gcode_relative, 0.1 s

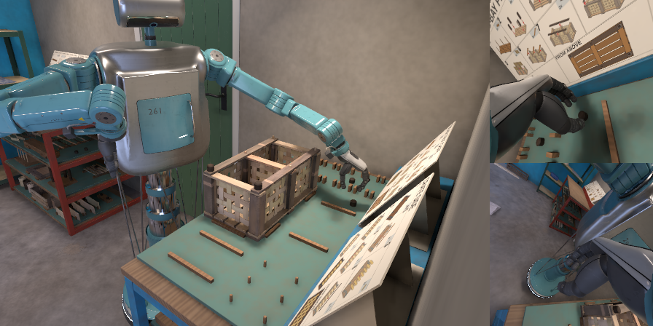R 332 -258 279, 0 0 -100, -97 25 0, 38, tips 15 20 124, 24 73 125, 6 73 126. L 591 473 101, -1 -1 -100, -72 -69 1, 37, tips 15 -21 124, 24 -73 126, 7 -73 125. Base. Camera 1136 -449 655, -71 56 -43, 61 79 2

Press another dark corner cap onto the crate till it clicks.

T1 G91 G1 X0.0 Y0.0 Z0.0 A0.0 B0.0 C0.0 S38.2
T2 G91 G1 X1.4 Y6.0 Z-7.8 A0.0 B0.0 C0.0 S37.5
